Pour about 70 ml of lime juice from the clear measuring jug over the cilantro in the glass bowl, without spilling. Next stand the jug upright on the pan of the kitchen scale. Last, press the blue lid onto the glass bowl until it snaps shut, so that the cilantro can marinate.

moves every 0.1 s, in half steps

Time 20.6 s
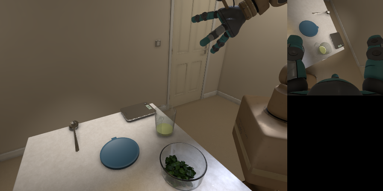C526 R560512393427559534535490593133t500420620i570540620m430540620e707473394

hold
R500504500
R500514500e500514500
R500526500e500530500
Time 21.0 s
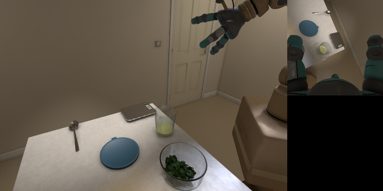C526 R560515393427559534535490593133t500420620i570540620m430540620e707474394

R500538500e500542500
R500550500e500544500
R500554500e500544500
R500550500e500544500
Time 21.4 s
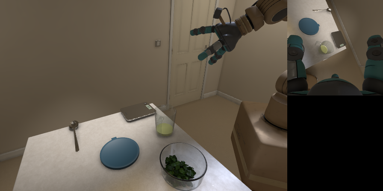C526 R560525393427559534535490593133t500420620i570540620m430540620e707483394

R500544500e500544500
R500540500e500544500
R500542500e500544500
R502544500e500544500
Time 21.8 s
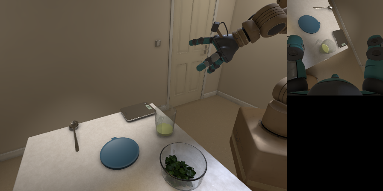C526 R560534393427559534535490593133t500420620i570540620m430540620e707492394

R502544500e500542500
R500538500e500542500
R500540500e500542500
R500542500e500542500
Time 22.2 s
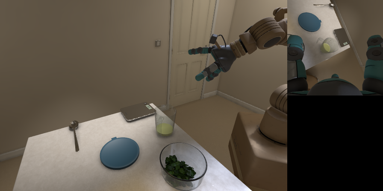C526 R560543393427559534535490593133t500420620i570540620m430540620e707501394

R500536500e500542500
R500522500e500538500
hold
hold
